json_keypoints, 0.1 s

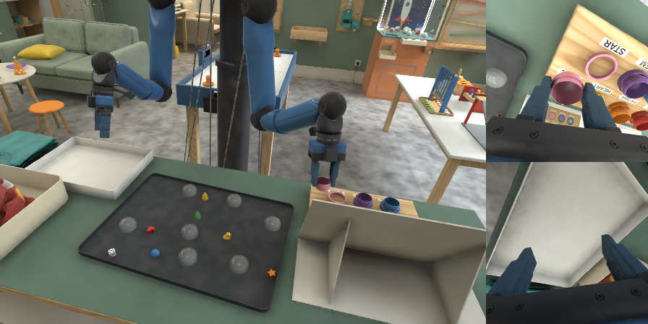R 478 -145 134, 31 5 -95, 39 90 18, 94. L 255 577 104, 17 14 -98, -58 81 2, 44. Base. Camera 994 745 625, -71 -44 -55, -55 84 4
{"right": {"points": [441.2, -151.9, 248.3, 455.5, -196.6, 124.0, 500.5, -93.9, 144.4]}, "left": {"points": [235.3, 559.3, 221.0, 236.5, 602.7, 104.6, 274.2, 550.5, 103.3]}, "base": [0.0, 0.0, 0.000]}

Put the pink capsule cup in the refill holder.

{"right": {"points": [441.3, -151.6, 248.3, 455.5, -196.5, 124.1, 500.5, -93.7, 144.4]}, "left": {"points": [208.0, 592.5, 216.2, 208.8, 630.5, 99.1, 243.0, 587.7, 98.3]}, "base": [0.1, 0.0, 0.000]}
